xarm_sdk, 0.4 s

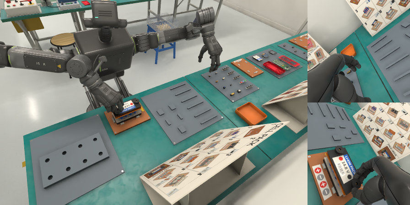R 503 -113 82, -1 0 -100, 82 57 -1, 17, tips 14 30 124, 23 63 125, 7 61 125, -10 42 56, -22 42 51. L 503 388 148, 0 -1 -100, -100 -1 0, 74, tips 15 -2 124, 24 -91 126, 7 -91 125, -10 -40 66, -21 -39 59. Base. Camera 960 -217 639, -55 36 -75, 50 86 5
right.set_servo_cartesian([503.0, -113.2, 82.4, -179.6, -0.3, 124.4])
right.set_gripper_position(148)
right.move_thumb(14.0, 30.2, 124.0)
right.move_index(23.4, 62.6, 125.3)
right.move_middle(6.7, 61.2, 124.9)
right.move_ring(-10.2, 41.9, 56.1)
right.move_little(-21.8, 42.1, 51.0)
left.set_servo_cartesian([503.2, 388.3, 147.8, -180.0, -0.3, -89.7])
left.set_gripper_position(651)
left.move_thumb(14.9, -2.2, 124.2)
left.move_index(23.8, -90.7, 125.5)
left.move_middle(6.5, -90.9, 125.2)
left.move_ring(-9.9, -40.1, 65.9)
left.move_little(-21.5, -38.7, 59.5)
base.move(0.0, 0.0, 0.0)

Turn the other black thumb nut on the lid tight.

right.set_servo_cartesian([504.5, -111.8, 82.8, -179.7, 0.2, 78.5])
right.set_gripper_position(16)
right.move_thumb(18.9, 48.0, 118.2)
right.move_index(22.6, 54.3, 123.4)
right.move_middle(6.3, 54.1, 122.0)
right.move_ring(-10.5, 42.1, 56.0)
right.move_little(-21.2, 41.3, 51.4)
left.set_servo_cartesian([503.4, 387.9, 147.5, -180.0, -0.3, -89.7])
left.set_gripper_position(650)
left.move_thumb(14.9, -2.3, 124.2)
left.move_index(23.8, -90.9, 125.5)
left.move_middle(6.4, -90.4, 125.2)
left.move_little(-21.2, -38.6, 59.5)
base.move(0.1, 0.0, 0.0)
